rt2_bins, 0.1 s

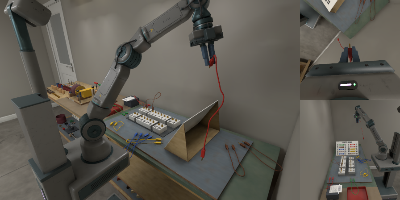R 358 -437 535, -4 -29 -96, 74 -65 17, 12. Base. Camera -260 -674 629, 69 62 -36, 65 -75 -4

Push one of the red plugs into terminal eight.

0 137 137 135 121 132 140 255 128 128 128
